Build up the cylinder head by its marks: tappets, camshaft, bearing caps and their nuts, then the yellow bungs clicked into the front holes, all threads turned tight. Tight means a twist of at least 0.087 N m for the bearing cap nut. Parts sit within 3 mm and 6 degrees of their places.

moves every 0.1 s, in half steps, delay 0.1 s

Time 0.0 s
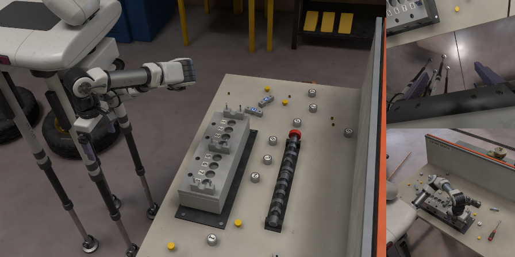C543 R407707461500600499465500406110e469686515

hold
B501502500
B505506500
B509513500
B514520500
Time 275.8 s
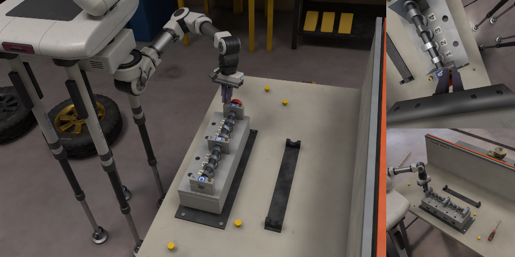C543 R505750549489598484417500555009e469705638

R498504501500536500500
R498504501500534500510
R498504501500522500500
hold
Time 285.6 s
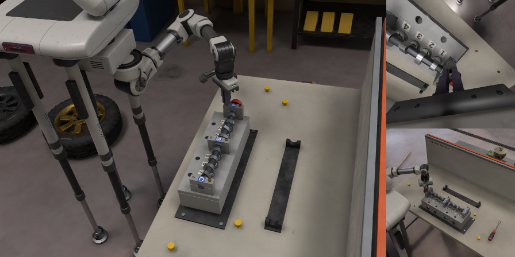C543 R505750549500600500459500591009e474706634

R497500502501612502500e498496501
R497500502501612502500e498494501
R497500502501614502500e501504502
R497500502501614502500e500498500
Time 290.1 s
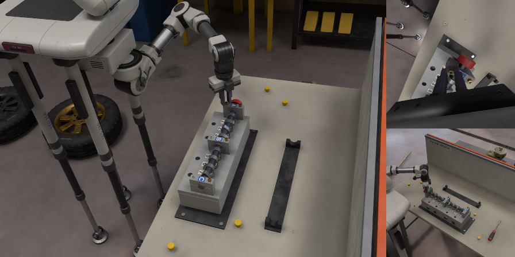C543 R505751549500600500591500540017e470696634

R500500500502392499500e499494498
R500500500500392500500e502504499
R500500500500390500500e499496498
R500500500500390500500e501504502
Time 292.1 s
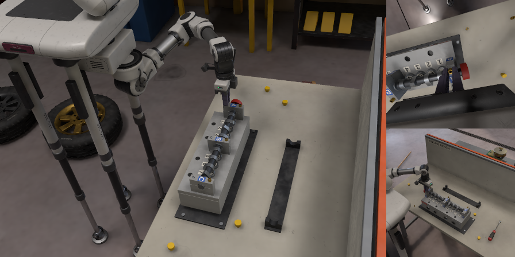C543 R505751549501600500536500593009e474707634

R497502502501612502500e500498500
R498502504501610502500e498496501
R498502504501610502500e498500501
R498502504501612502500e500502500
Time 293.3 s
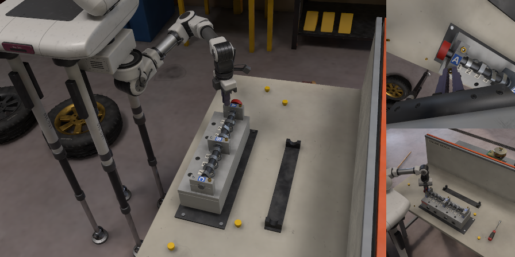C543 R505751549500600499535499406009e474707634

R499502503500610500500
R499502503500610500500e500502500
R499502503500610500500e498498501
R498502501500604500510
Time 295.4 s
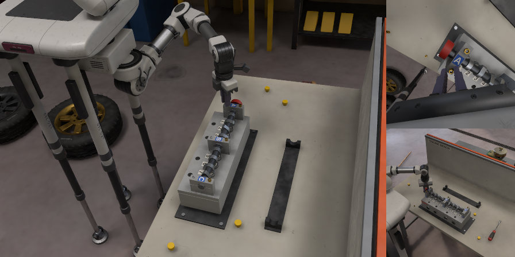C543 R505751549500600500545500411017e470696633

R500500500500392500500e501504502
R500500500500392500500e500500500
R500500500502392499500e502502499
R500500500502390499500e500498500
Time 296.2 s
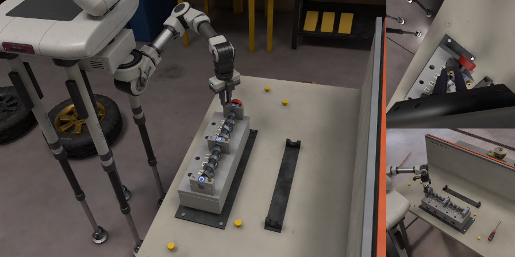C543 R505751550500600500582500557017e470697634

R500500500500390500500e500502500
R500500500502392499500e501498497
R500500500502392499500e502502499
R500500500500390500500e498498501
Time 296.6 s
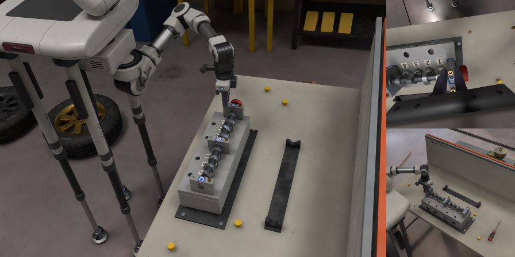C543 R505751549500600500515500599017e470697634

R500500500500390500500e501502502
R500500500500392500500e498498501
R500500500500392500500e500502500
R500500500500398500483e500502500
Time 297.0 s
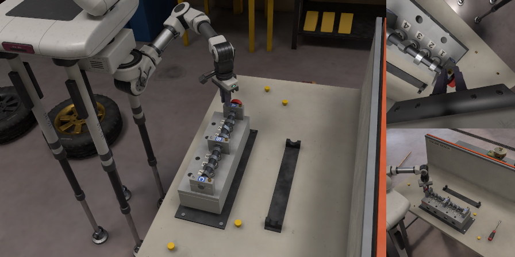C543 R505751549500600500439500580017e470697634

R500500500500436500500
R500500500500484500500
R497500502503540501500
R497500502501586502500e519540499
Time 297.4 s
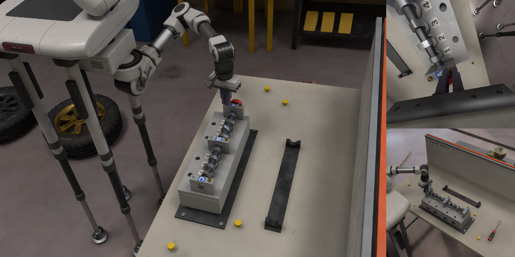C543 R505751549500600499416501555009e470697634

R497500502501608502500
R497500502500610500500
R497500502500610500500
R497500502501612502500e504510499
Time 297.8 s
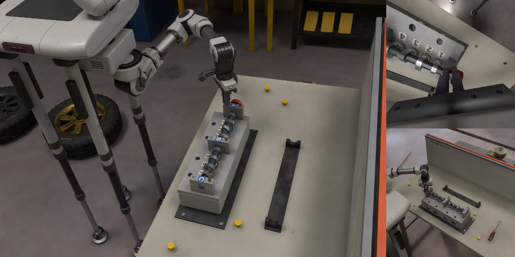C543 R505751549501600500476500597009e474705634

R497500502501612502500
R497500502501612502500e497494502
R497500502501612502500e498496501
R497500502501610502500e498496501
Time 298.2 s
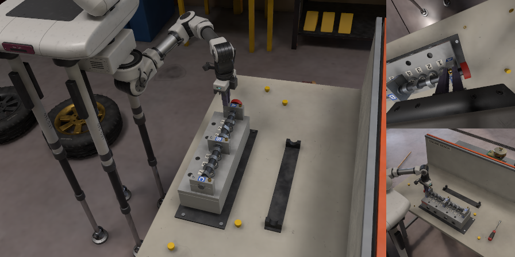C543 R505751549501600500554500584009e474707634

R498500504501610502500e500500500
R498500504501612502500e501506502
R497500502501612502500e500498500
R497500502501612502500e501504502
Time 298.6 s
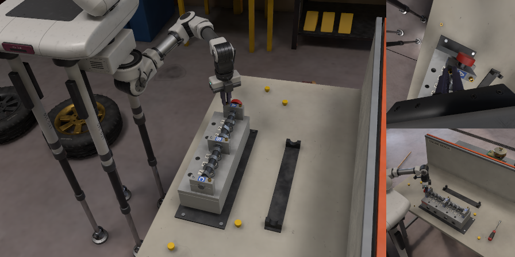C543 R505751549501600500598499520009e474707634

R497500502501612502500e497494502
R498500504501612502500e499504503
R498500504499610503500e498498501
R498500504501610502500e498498501
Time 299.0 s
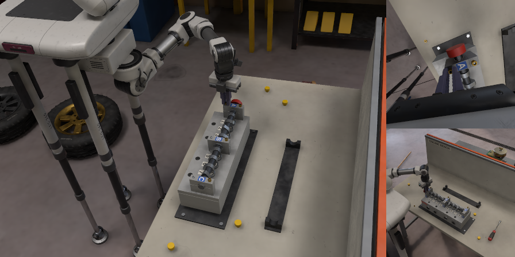C543 R505751549501600500587499451009e474707634

R497500502500612500500e500502500
R497500502500612500500e498498501
R498502504501612502500e502502499
R498502504501610502500e498496501
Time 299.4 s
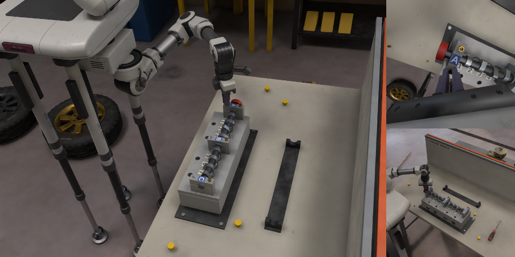C543 R505751549500600500516500401009e474707634

R498502504500610500500e498502501
R497502502500612500500
R497502502501612502500
R497502502501604502510
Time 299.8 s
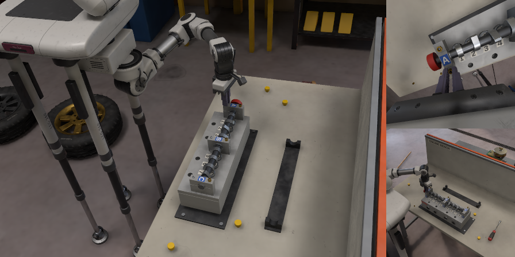C543 R505751549501600500440500420009e475709634

R498502501501568502508
hold
hold
R499500503
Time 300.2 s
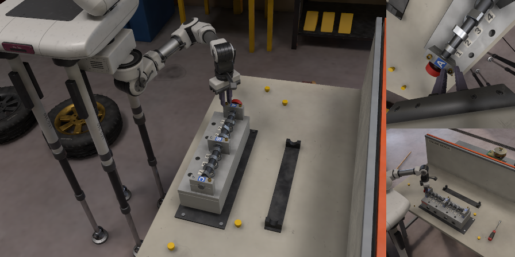C543 R505751549500600500414500449019e477714633

hold
hold
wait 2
R500500500500458500500
R500500500500416500500
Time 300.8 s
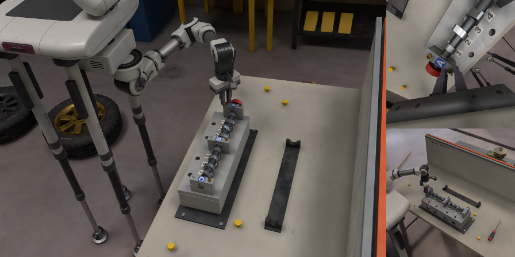C543 R505751550500600500414500449017e477714633

R499500498500400500500e486462504
R499498498500398500500
R500500500500396500500
R501500502500396500500
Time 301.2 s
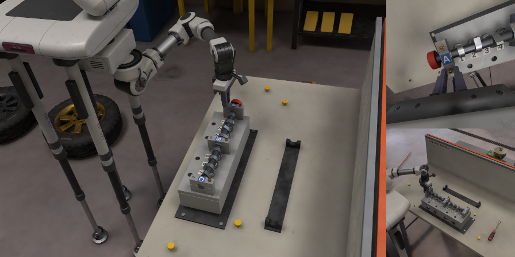C543 R505751549500600500465500406017e474707634

R500500500502398499500
R500500500502398499500e482452495
R500500500500398500500e483460497
R500498500500396500500e496490501
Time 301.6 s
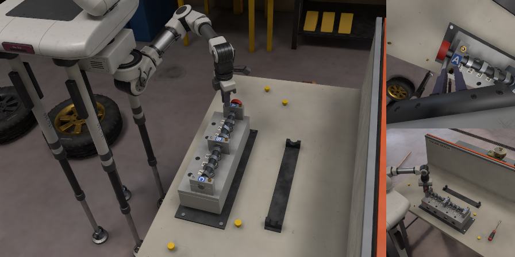C543 R505751550500600501539500408017e471698634

R500498500500396500500e500500500
R502500499500398500500e502508503
R500500500500398500500
R500500500500398500500e500502500
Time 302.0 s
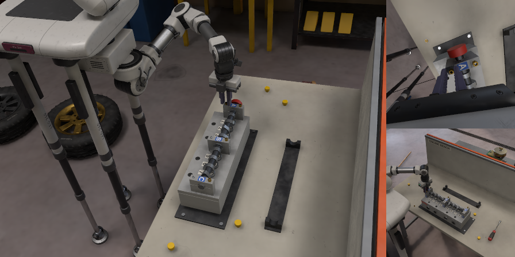C543 R505751550500600500592500460017e470697634

R500500500502396499500e500500500
R500502500500396500500e502510503
R500500500500398500500e498498501
R500500500500398500500e503508501
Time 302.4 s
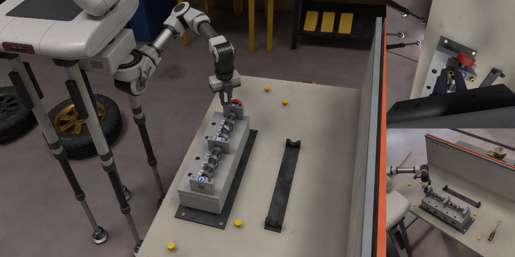C543 R505751550500600500594500535017e470697634

R500500500502396499500e501498497
R500500500502396499500e500498500
R500500500500398500500e498496501
R500500500500404500483e500500500
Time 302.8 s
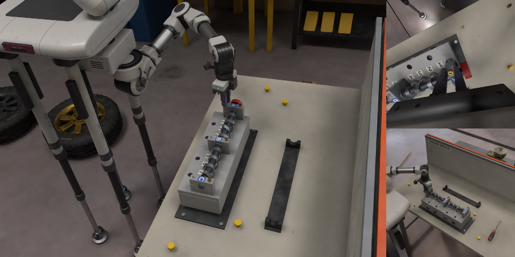C543 R505751550500600500544500590017e470697634

R500500500500440500500
R500500500500478500500
hold
hold
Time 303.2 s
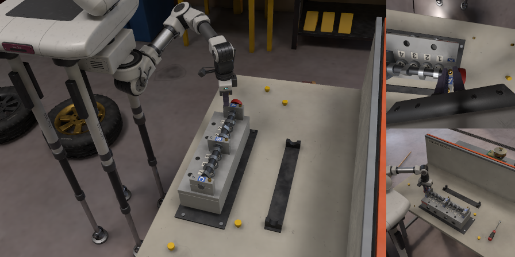C543 R505751549500600500500500600010e470696634

hold
hold
R499500503500542500500
R499500503500586500500
R501500502500604500500
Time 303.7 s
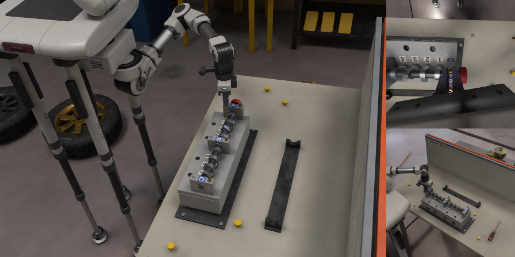C543 R505751549500600500519500598009e470698634

R501500502500604500500e519546499
R501500502500604500500
R500500500500602500500e507518500
R500500500500602500500e501504502
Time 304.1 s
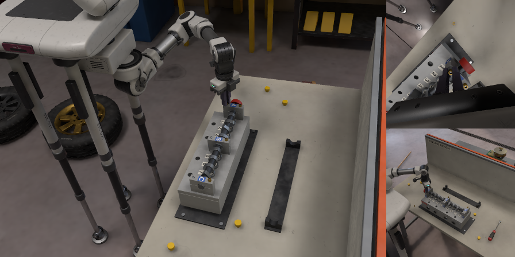C543 R505751549500600500582500557009e474707634

R498500501500602500500e502504499
R498500501500604500500e497496502
R498500501498604501500
R497500499498604501500e500502500
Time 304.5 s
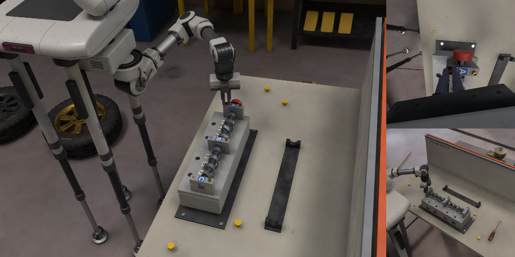C543 R505751550500600500600500494009e474707634

R497500499501600502500e498492501
R497500499501578502500
R496500501501558502500
R496500501501548502500e502502499
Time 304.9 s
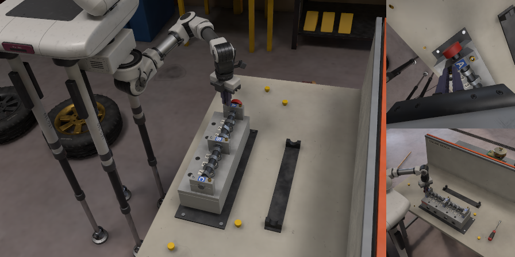C543 R506751549501600500570500429009e475708634

R496500501498546501500e491480501
R496500501498544501500
R496500501501542502500
R496500501501534502500
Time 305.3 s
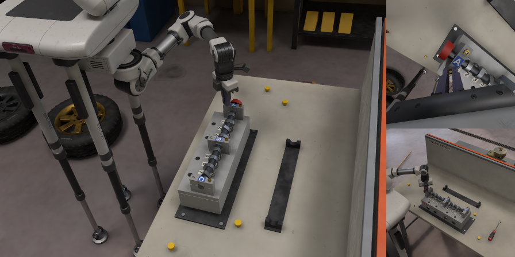C543 R506751549501600500547499412009e474707634

R500500500500496500500
hold
hold
hold
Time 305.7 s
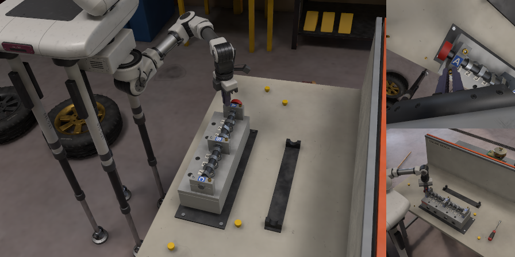C543 R506751549501600500541500409009e474707634

hold
R500500500500498500510
hold
hold
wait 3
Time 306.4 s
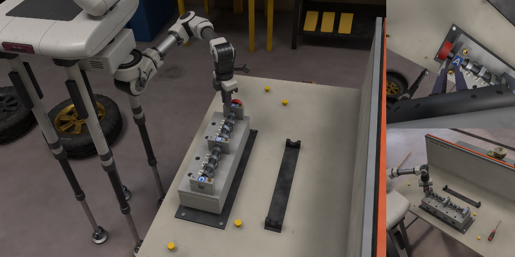C543 R506751549501600500541500409019e474707634

R500498500
R500486500500496500500
R504472499500488500500
R522468493500468500500
R542474484500446500500
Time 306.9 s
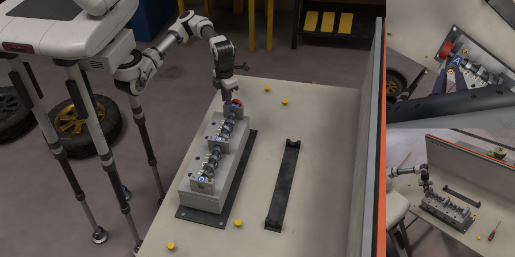C543 R506748549501600500545500411019e474705634

R555492478500432500500
R557512477500432500500
R539524483500450500500
R517530493498472501500
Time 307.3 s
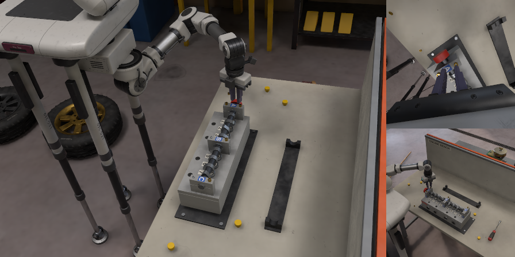C543 R516746545500600500579500439019e478700627

R504522499498488501500
R500514500
hold
hold
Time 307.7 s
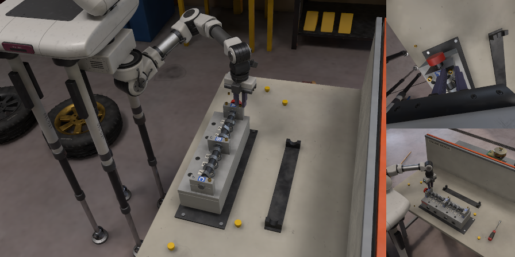C543 R519751544500600499587500451019e479701626

hold
R500500500500500500481
hold
hold
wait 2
